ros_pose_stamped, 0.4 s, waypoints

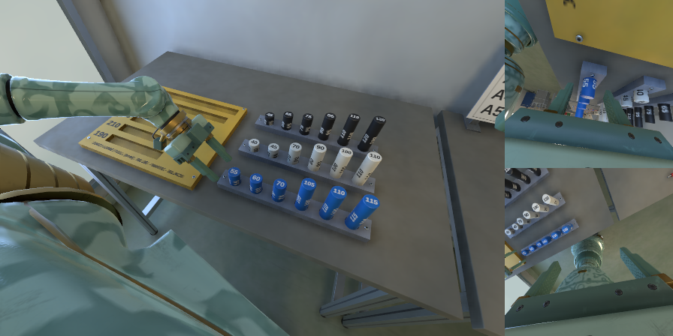R 399 -100 354, 0 0 -100, 0 -100 0, 110. L 351 307 62, 17 -68 -71, 97 25 -1, 56. Base. Head 38 52. Camera 144 46 471, 49 38 -79, 61 -79 0
right_pose: {position: {x: 0.3990, y: -0.0999, z: 0.3543}, orientation: {x: 1.000, y: 0.000, z: -0.001, w: 0.000}}
right_gripper: {position: 0.1100}
left_pose: {position: {x: 0.3505, y: 0.3073, z: 0.0619}, orientation: {x: 0.564, y: 0.733, z: -0.235, w: 0.300}}
left_gripper: {position: 0.0564}
base: {forward: 0.0000, left: 0.0000, turn_left: 0.000}
head: {pan: 0.661, tilt: 0.906}

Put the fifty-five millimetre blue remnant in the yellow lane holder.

right_pose: {position: {x: 0.3990, y: -0.1000, z: 0.3544}, orientation: {x: 1.000, y: 0.000, z: 0.000, w: 0.000}}
left_pose: {position: {x: 0.3561, y: 0.2912, z: 0.0464}, orientation: {x: 0.564, y: 0.733, z: -0.235, w: 0.299}}
base: {forward: 0.0002, left: 0.0002, turn_left: 0.000}
head: {pan: 0.660, tilt: 0.906}
